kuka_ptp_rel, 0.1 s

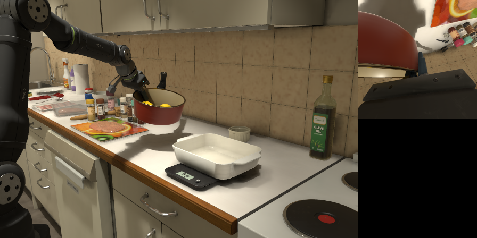R joints -70 27 78 -6 39 20, 265 627 189, 27 54 -80, -82 56 10, 6. Camera 521 -623 430, -9 96 -26, 100 9 -2

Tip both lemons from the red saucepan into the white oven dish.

PTP_REL {A1 3.39, A2 -1.46, A3 0.94, A4 8.16, A5 -0.01, A6 -6.51}
GRIP(0.0)
